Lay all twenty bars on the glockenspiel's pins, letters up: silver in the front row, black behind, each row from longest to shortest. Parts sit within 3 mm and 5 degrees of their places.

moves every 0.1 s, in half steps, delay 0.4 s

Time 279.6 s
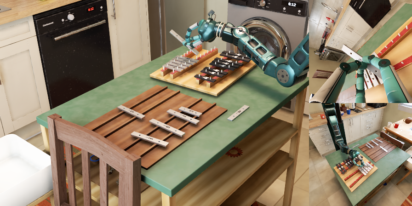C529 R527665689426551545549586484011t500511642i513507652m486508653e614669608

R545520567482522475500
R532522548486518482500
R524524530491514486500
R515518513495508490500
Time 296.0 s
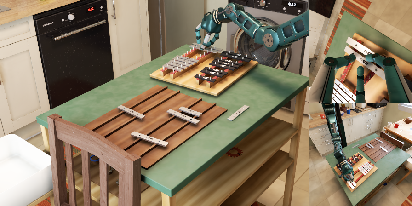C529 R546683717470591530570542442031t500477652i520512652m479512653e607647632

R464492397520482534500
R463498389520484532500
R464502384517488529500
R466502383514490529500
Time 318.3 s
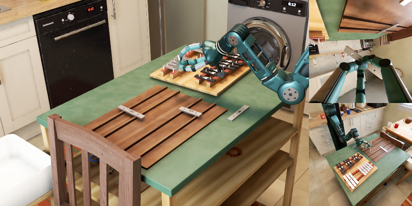C529 R518664623407535512467435432011t500510642i513508652m486508652e611675584

R514510547449542532500
R517510547449544532500
R519510547449544530500
R519510547449544530500
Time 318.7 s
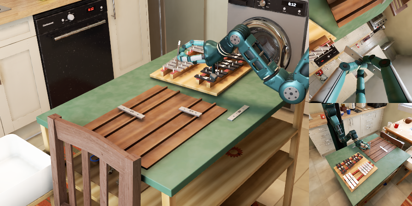C529 R519662634407518533472408471011t500510642i513508652m486508652e613676585

R518508546449544532500
R516508544449544532500
R516506544449544532500
R516506544449544532500
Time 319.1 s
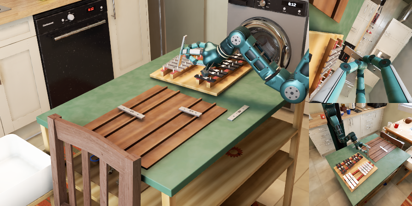C529 R523664645418515556493401515011t500510642i513508652m486508652e614676587

R516506542449542532500
R515506537449542532500
R513508536449542532500
R512508535449542532500
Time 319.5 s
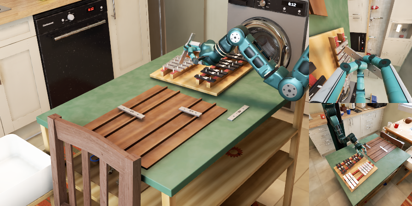C529 R527666655436522574526416547011t500510642i513508652m486508652e613675589

R510508533448540531500
R509510532446540532500
R506510532448540531500
R505510534446542530500
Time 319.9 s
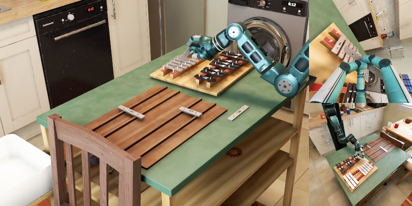C529 R530668663454538580561448560011t500510642i513508652m486508652e611673593

R505510534446542530500
R506510535446542530500
R506510541448542528500
R507508546449542527500
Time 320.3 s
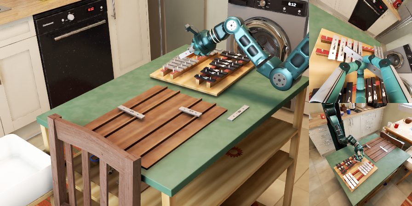C529 R532670670466560572586488550011t500510642i513508652m486508652e608670599

R508508553449546527500
R510506563452548527500
R511502572457548523500
R511502577461546522500
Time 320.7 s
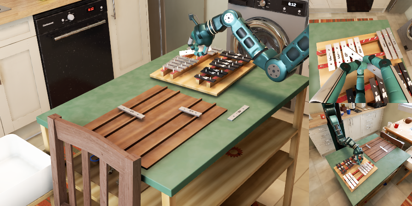C529 R533673678471579554596522518011t500510642i513508652m486508652e606666607

R511506574470542519500
R512512565478536512500
R511518548485528505500
R507520531490518502500
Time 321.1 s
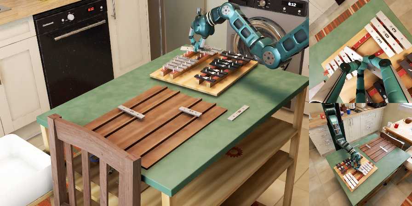C529 R535675692471590534589538474011t500510642i513508652m486508652e604658618

R504512514496510502500
hold
hold
hold
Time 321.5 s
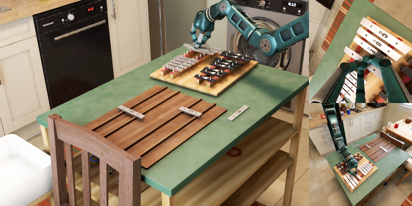C529 R537677704471592526577539448011t500510642i513508652m486508652e603649627

hold
R501506501499500499500
R503510500
R503508500
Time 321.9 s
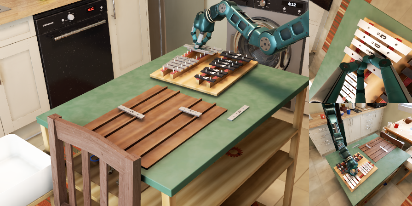C529 R538679706472592526574538444011t500510642i513508652m486508652e603648628

R501510499
R500510500
R500512500
R500512500
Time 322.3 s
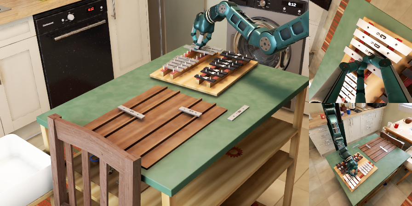C529 R538680706472593525574537444011t500510642i513508652m486508652e603648628

R500512500
hold
hold
hold
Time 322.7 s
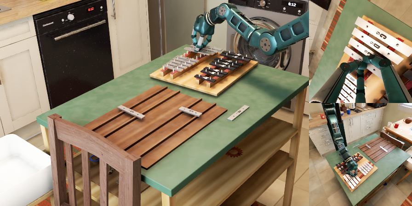C529 R538683706472593525574537444011t500510642i513508652m486508652e603649627

Rt500495504i478487485m522487485
Rt500488505i489493492m512493492
Rt500476509i502501499m499501499
Rt500474507i507504500m494503500
Rt500478506i508504501m493504501
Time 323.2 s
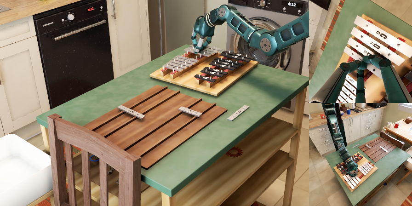C529 R538684706472593525574537444011t500510642i513508652m486508652e603649627

Rt500488502
Rt500495500i502501501m497501501
Rt500498499i502501500
hold
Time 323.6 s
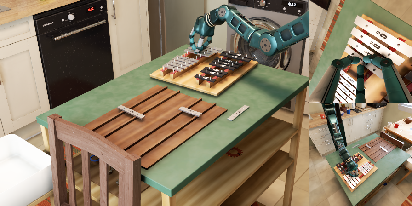C529 R538684706472593525574537444014t500489651i515509651m485509651e603649627

Ri502501501
R497494500501500501500
R493480499505496507500
R485468489508492515500
R477460471511486524500i499500500
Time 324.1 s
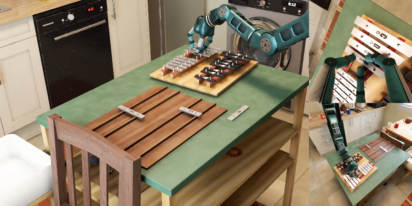C529 R538684706472593525574537444030t500477652i520511652m479512653e603649627

R466468448514480529500
R455484424517476532500
R449498408516476533500
R447502401515478535500
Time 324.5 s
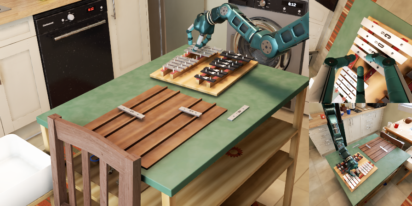C529 R536679704464589528573545449031t500477652i521512653m479512653e604651626

R445502399515484535500
R442504400515490535500
R441504398514496532500
R440502400513502530500
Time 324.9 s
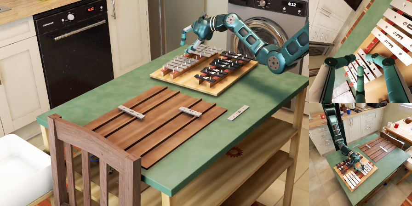C529 R525675687440574530567567468030t500477652i520512653m479512653e608662615

R444500407510508525500
R450500415507512519500
R455500422505514512500
R458502430503514506500
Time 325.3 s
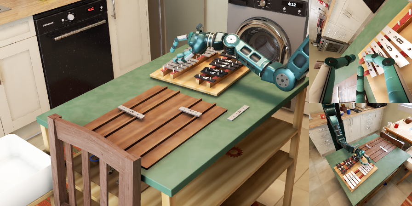C529 R512675666423554533550584480030t500477652i520512653m479512653e612672600

R458496430503514503500
R455496427499516499500
R452500422495516493500
R446502411491516486500
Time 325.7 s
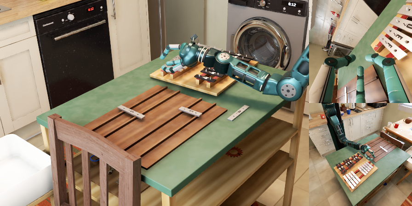C529 R502675648420543543537590480030t500477652i520512653m479512653e612675588

R440502403486512482500
R437500400482508478500
R438498401480504474500
R437496403479496470500
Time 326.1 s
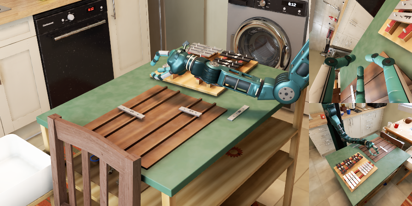C529 R493674634425544550536590475030t500477652i520512653m479512653e605674582

R440500408477490469500
R445504415477486469500
R457516429479486470500
R476532449480488471500
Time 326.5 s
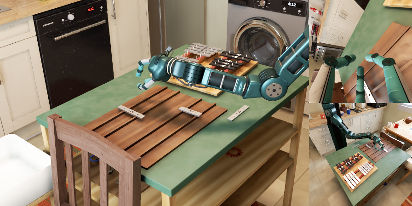C529 R479675610439563547550577461030t500477652i520512653m479512653e590665574

R490540469483490474500
R499536486488492481500
R503526494492496488500
hold
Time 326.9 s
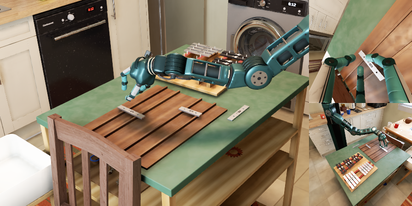C529 R468678592452582531569557456030t500477652i520512653m479512653e575652569

R501502499
hold
hold
R501512501499500501500
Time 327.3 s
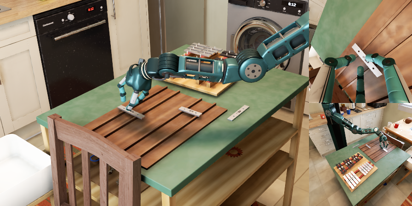C529 R468686589462590522578544455030t500477652i520512653m479512653e570645569

R501524501
R501528501
R500520500
R500510500
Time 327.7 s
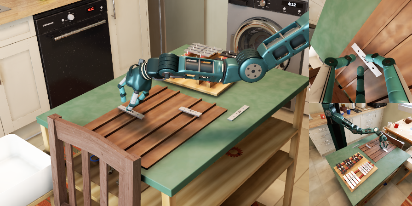C529 R468686589462590522578544455030t500477652i520512653m479512653e570645569

hold
R500500500
hold
Rt500503500i497498500m503498500
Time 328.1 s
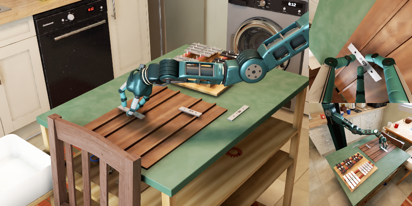C529 R469691589462590521578544455030t500477652i520512653m479512653e570646570

Rt500505500i495497500m505497500
Rt500505500i495497500
Rt500505500i494497499m505497499
Rt500505500i498499499m501499499
Rt500505500
Rt500505500
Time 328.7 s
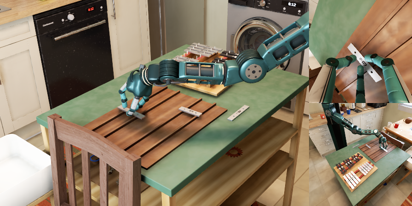C529 R468691589462590521578544455026t500479652i518511653m481511653e570646570

Rt500505500
Rt500505500
Rt500505500
Rt500505500
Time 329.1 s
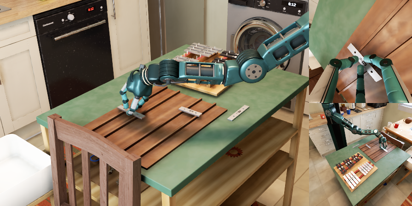C529 R469691589462590521578544455018t500486653i516509653m484510653e570646570

Rt500502498i496498498m503498498
Rt500503497i492496496m507496497
hold
Rt500503499i492496497m507496498
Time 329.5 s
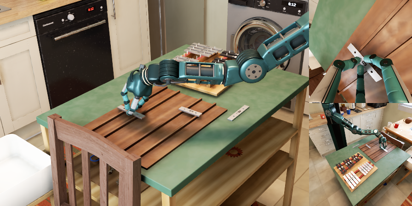C529 R469691589462590521578544455013t500492653i516509653m483510652e570646570

Rt500503499i491495496m508495497
Rt500504499i490494496m509495496
Rt500503499i489494495m510494495
Rt500503498i488493494m511494494
Rt500503498i487492493m512493493
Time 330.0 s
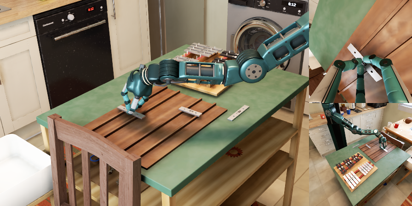C529 R469691589462590521578544455008t500496650i514508652m485508652e570646570

Rt500503498i486492492m513492493
Ri485491491m514492492
Rt500503498i484491490m515491491
Ri483490490m516490490
Rt500503498i482489489m518490490
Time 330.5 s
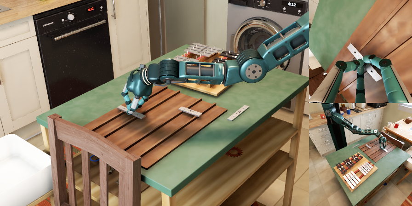C529 R469691589462590521578544455006t500501648i514508652m486508652e570646570

Rt500503498i481489488m519489489
Rt500503498i480488487m519489488
Rt500503498i479488486m520488487
Ri478487485m521488486
Rt500502498i477487484m522487485
Rt500502499i476486484m523487485
Rt500502499i475486483m524486484
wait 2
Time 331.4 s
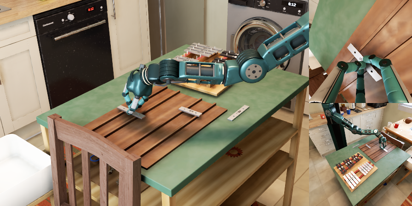C529 R469691589462590521578544455010t500507644i514508652m486508652e570646570

R499484501502502507500
R496462504504506514500
R501436517505510521500m524486483
R510424533508516526500
R530430562512520535500
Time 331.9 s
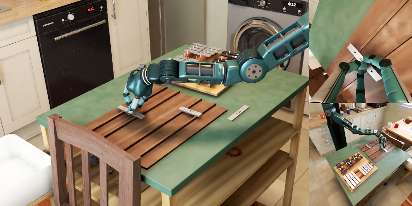C529 R469691589462590521578544455011t500510642i514508652m486508652e570646570

R546442587515520543500
R559460605519516544500
R564474611522510541500
R567484614526500537500
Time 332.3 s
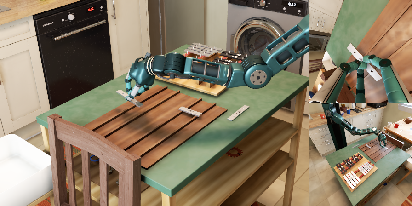C529 R469677594449581530564559451011t500510642i514508652m486508652e574651569

R567488611527490533500
R559494596524484521500
R550496582520482513500
R546496574517478508500
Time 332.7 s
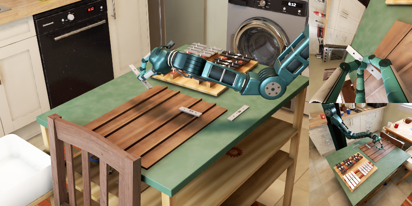C529 R481668617431556545537582456011t500510642i513508652m486508652e589665575

R546500574513476501500
R545498573510476495500
R542498570506478487500
R540502569503482481500
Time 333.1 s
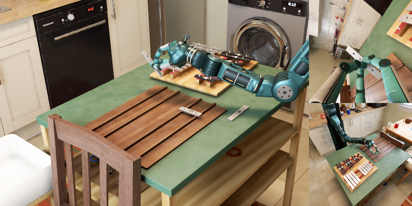C529 R493666637418537544528592474011t500510642i513508652m485508652e605673583

R545506578502484474500
R554510595498486463500
R565512607492492455500
R569516608486500453500
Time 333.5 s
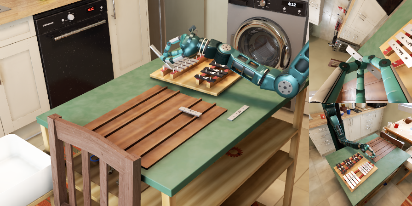C529 R502666652414541532538591486011t500510642i513508652m485508652e610674592

R568518604483508453500
R562520599482516457500
R553522585485520463500
R545522570489520471500
